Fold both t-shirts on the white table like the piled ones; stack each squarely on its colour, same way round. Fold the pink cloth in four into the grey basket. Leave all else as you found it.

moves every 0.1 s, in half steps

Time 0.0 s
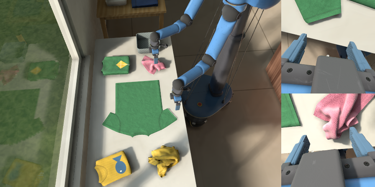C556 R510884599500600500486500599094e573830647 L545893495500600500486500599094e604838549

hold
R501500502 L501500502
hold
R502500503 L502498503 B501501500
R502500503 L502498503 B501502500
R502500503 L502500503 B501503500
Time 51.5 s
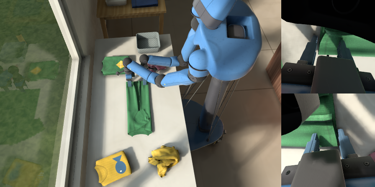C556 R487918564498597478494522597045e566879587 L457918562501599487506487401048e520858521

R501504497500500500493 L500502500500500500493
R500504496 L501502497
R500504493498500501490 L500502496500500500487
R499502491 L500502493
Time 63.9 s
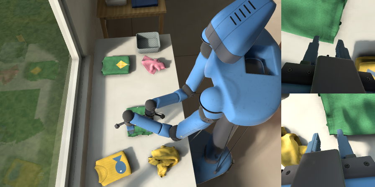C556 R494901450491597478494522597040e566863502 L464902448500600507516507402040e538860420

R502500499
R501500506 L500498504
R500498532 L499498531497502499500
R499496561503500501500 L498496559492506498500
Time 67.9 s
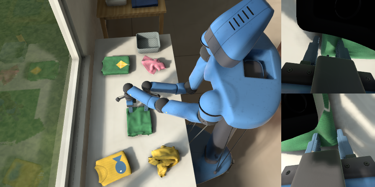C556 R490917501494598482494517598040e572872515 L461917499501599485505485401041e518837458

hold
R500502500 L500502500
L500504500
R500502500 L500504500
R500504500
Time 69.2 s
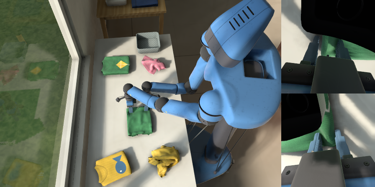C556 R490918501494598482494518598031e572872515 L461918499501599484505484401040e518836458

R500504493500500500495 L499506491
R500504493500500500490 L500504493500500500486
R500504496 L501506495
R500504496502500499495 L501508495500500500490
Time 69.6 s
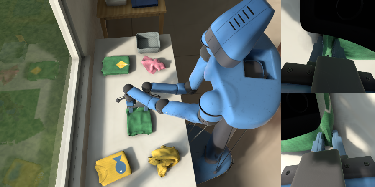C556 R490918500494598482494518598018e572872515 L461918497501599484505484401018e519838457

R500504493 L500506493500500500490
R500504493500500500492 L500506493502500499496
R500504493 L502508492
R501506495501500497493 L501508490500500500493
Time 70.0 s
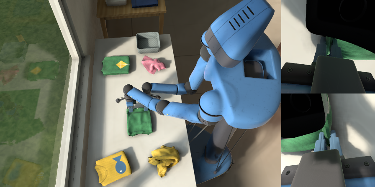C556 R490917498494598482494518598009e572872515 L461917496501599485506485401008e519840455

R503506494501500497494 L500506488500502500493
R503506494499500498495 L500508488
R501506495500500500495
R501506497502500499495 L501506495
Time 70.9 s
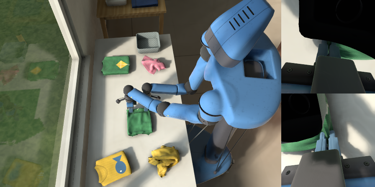C556 R490917497494598482494518598009e572872514 L461917495500599485505485401007e521842454

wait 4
L500506496
R502500499e500494500 L500500496e498492501
R502488499e500482500 L500490496e498480501
R502474499e500470500 L498476497e498468501
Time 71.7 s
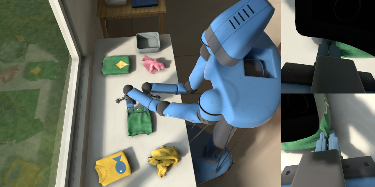C556 R490915497494598482494518598009e572870514 L461915495501599485505485401007e521840454

R500462500e500462500 L499464498e500462500
R500450500e497458499 L500450500e502460499
R500448500e497458499 L502448499e502460499
R502452499e500458500 L502452499e502460499
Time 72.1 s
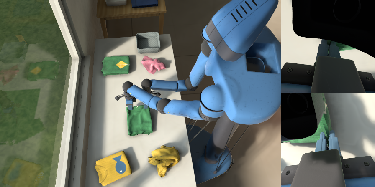C556 R490904497494598482494518598009e572861514 L461905495501599485505485401007e521832453

R502456499e500458500 L500456500e500458500
R500458500e500458500 L500458500e498456501
R500458500e500458500 L500458500e498456501
R500458500e500458500 L500458500e498456501
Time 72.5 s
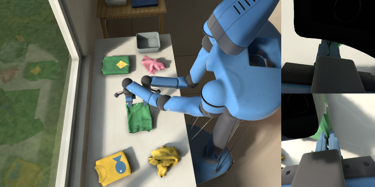C556 R490895497495598482494518598009e572852514 L461895495501599485505485401007e521823453

R500458500e500458500 L500458500e498456501
R500458500e500458500 L500456500e500458500
R502458499e500458500 L500456500e500458500
R502458499e500458500 L502458499e498458501
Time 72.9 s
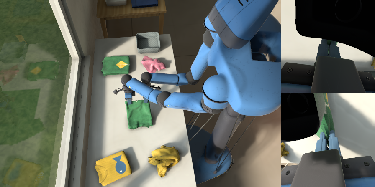C556 R490886497494598482494518598009e572842514 L461886495501599485505485401007e521813453

R500458500e500458500 L502458499e498456501
R500458500e500458500 L500458500e498456501
R501460502e500458500 L500460500e498456501
R503466501e503458501 L500466500e497454502
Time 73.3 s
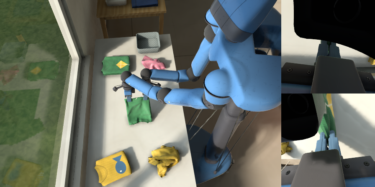C556 R490878497494598482494518598009e572833514 L461878495501599485505485401007e521804453

R502478499e503468501 L500478500e497462502
L500490500
R500498500
hold
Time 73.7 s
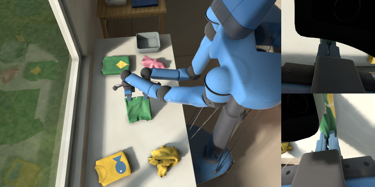C556 R490875497495598482494518598009e572829514 L461875495501599485505485401007e521799454

hold
hold
hold
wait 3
R500490500502500499500 L499490498
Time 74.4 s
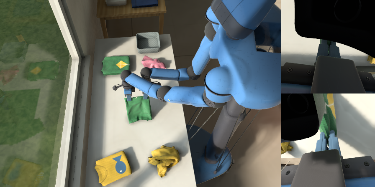C556 R490875497494598482494518598009e572829514 L461875495501599485505485401007e521799454

R497482499 L497482499
R496480500502500499500 L495480499503498501500
R496478500503500498500 L495478499
R495476499504500500500 L495476499503498501500
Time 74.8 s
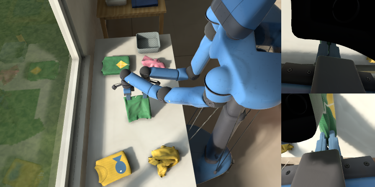C556 R489871497495599484494516599009e570828514 L460871495501599486506486401007e521800452

R495476499506498499500 L495474499504498500500
R493476500506498499500 L494476497504496500500
R491474501506498499500 L494476497504496500500
R491476501506496499500 L491476496505496501500
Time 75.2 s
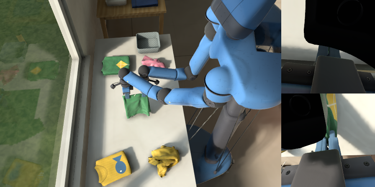C556 R487866497496599488492512599009e566827513 L459866494501599490508490401007e521802451

R491478501506494499500 L491476496505496501500
R489480502508494498500 L488480495507494500500
R488480500509494499500 L488482495507494500500
R487484501509494499500 L487484494509492499500
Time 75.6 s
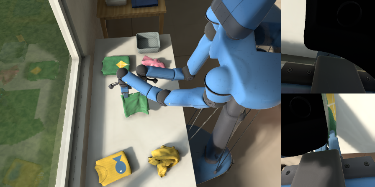C556 R485861497497600494488506599009e562826512 L456862493500600495512495401007e520803449

R485486502512492500500 L486484492510490501500
R483488503513488499500 L485486490511486503500
R480488502514484501500 L484488489513484502500
R479488503515480503500 L482490485514482504500
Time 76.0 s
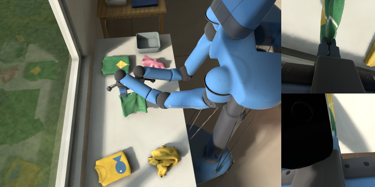C556 R481859498497600503479497598009e557824510 L453859491500600503522503402007e520804445

R476488503515478503500 L481490483514478504500
R474490504515478503500 L481490483515476505500
R473492505516476504500 L481490483516474507500
R473492505517474506500 L483490482516474507500
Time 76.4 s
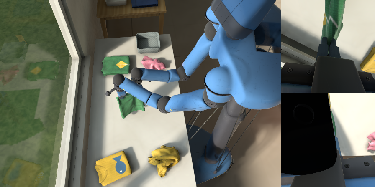C556 R475857499494599513463485592008e553822508 L449857488494599514538515409007e521808440

R472490503517472506500 L483492480516474507500
R470488504516472507500 L482490481514472508500
R470490504514472508500 L483490480514472508500
R472490503512472509500 L485490483512474509500
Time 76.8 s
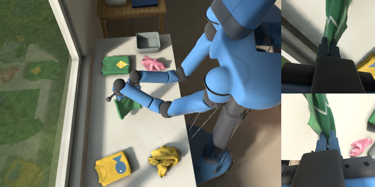C556 R468855499485596523446473579008e551821506 L445855483485596523555527421007e524812434

R472488503512474509500 L485488483511474507500
R473486505511476510500 L486486485510474508500
R473486505510476508500 L489486486508476509500
R472484503508476509500 L489486486508476509500
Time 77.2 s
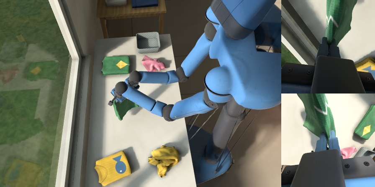C556 R462852500474593526434463565008e551821505 L442852480474593526567537435007e528815431

R472484503508476509500 L489484486508476509500
R473484502508476509500 L492484486508476509500
R473484502508476509500 L491484489507476508500
R475482501505476509500 L491484489505476509500
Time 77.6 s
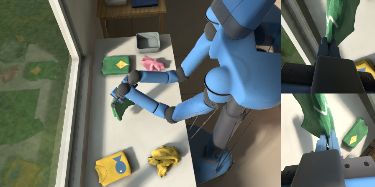C556 R456849500463589526426455550008e551821505 L440849477463590525575544450007e531818429

R475482501505476509500 L494482490505478509500
R475484501505476509500 L494484490504478507500
R477484500504478507500 L494484490504478507500
R477484500504480507500 L495484491502480508500
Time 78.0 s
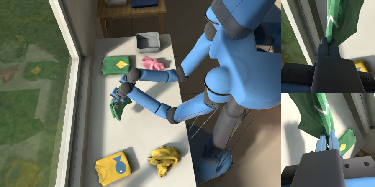C556 R451846501455587522422450537008e550821506 L438846475455587521579550463007e534819429

R476484498502480508500 L495484491502480508500
R478484499502480508500 L496484493502480508500
R481484500502482508500 L496486493501482506500
R481486500501482506500 L499486494501484506500
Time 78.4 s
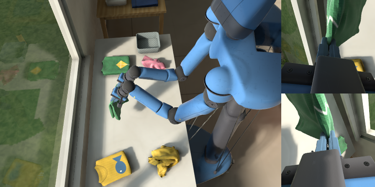C556 R445842500447583515420444524008e550821507 L437842473447583515580555477007e535820429

R483488498503484505500 L499486494501484506500
R485488497502486503500 L497488495502486503500
R486490499502486503500 L498490497502488503500
R491494501 L499494498499492503500
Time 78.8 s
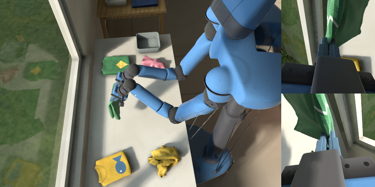C556 R441839500443581510420442514008e548820508 L437839472443581510580558487007e536820430

hold
R502498499
hold
hold
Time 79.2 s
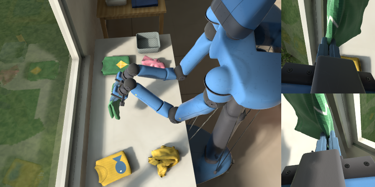C556 R441839500442581510420441513008e548820508 L437839472442581509580558487007e536820430

hold
L501498497
hold
R500500500501498502500
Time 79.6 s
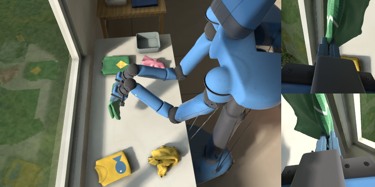C556 R441839500442581510420441513008e548820508 L437839471442581509580558487007e536820430

hold
hold
R502498499500500500500
hold
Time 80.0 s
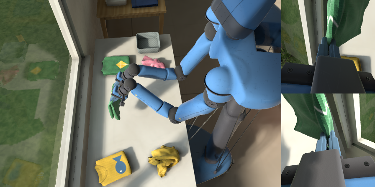C556 R441839500442581510420441513008e549820508 L437839471442581509580558487007e536820430

hold
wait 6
B501496501
B501490502
R500500504 B502483503
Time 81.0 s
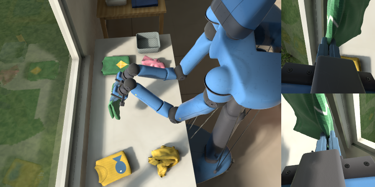C556 R441839500442581510420441513008e549820510 L437839472442581509580558487007e536820432

B503476504
B505469505
B505464506
B506459507
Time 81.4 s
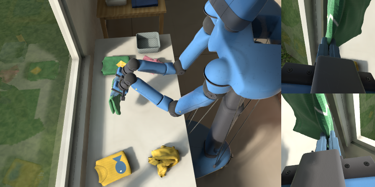C556 R441839511442581509420441512008e548820522 L437839483442581508580558489007e537820444

B506454508
B507449509
B508445510
B509441510
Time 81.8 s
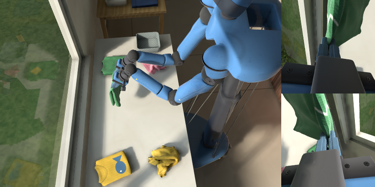C556 R440839529441581507420441509008e547820543 L436839501442581507581558491007e537820464

B509438510
B509435511
B510433512
B510432512
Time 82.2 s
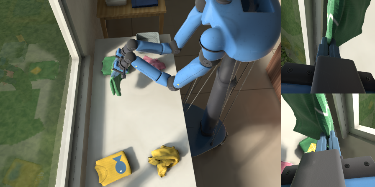C556 R437839553441581505420441507008e544820570 L435839524442581504581558493007e537820491

B510433511
B509433511
B509433512
B510435512
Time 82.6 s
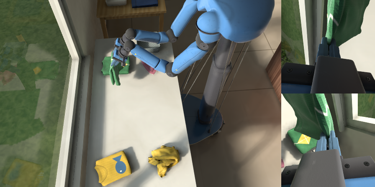C556 R434839577441581503419441504008e540820598 L433839549442581502581558496007e536820519

B510437511
B509439510
B508443510
B507447509
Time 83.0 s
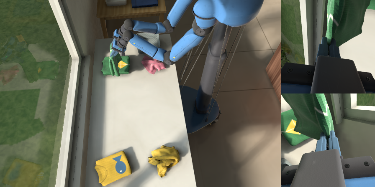C556 R430839599441581501419441501008e536820623 L430839571442581500581558499007e534820544

B507452508
B506456507
B505462507
B504468506
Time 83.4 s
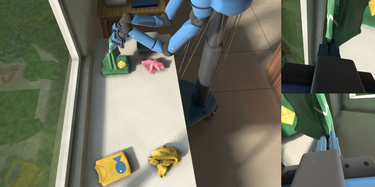C556 R427839615441581499419441499008e532820641 L428839587442581499581558501007e533820562

B504474504
B503480503
B502487503
B501493502
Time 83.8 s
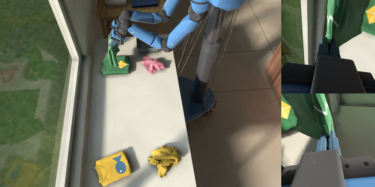C556 R426839622441581499419441499008e530820650 L426839594442581498581558502007e532820571

hold
hold
hold
hold
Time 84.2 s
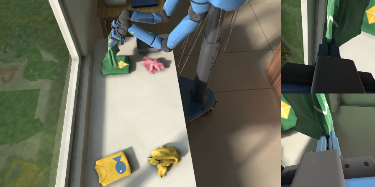C556 R426839622441581499419441498008e530820650 L426839594442581498581558502007e532820571

hold
hold
hold
hold
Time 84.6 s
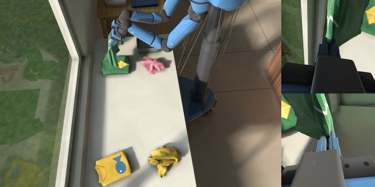C556 R426839623441581499419441498008e530820650 L426839594442581498581558502007e532820571

hold
hold
hold
hold
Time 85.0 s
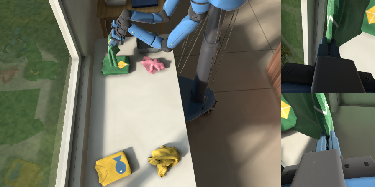C556 R426839622441581499419441498008e530820650 L426839594442581498581558502007e532820571

hold
hold
hold
hold
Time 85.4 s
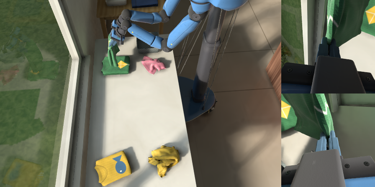C556 R426839623441581499419441498008e530820650 L426839594442581498581558502007e532820571

hold
R467504503500500504500 L466504501500500504500
R433510505500500507500 L433510505500500507500
R421514505500500507500 L421514505500502507500
